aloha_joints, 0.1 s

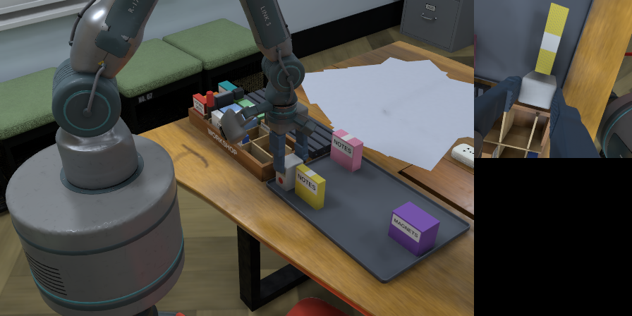R joints 40 30 131 1 20 -109, 340 -255 832, 0 0 -100, -93 36 0, 52. Torso joints 162. Base. Camera -513 -756 1556, 66 48 -58, 57 -82 -3
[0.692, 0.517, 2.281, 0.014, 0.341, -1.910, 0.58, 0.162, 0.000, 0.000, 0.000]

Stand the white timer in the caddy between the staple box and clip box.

[0.690, 0.481, 2.283, 0.010, 0.376, -1.905, 0.54, 0.162, 0.000, 0.000, 0.000]
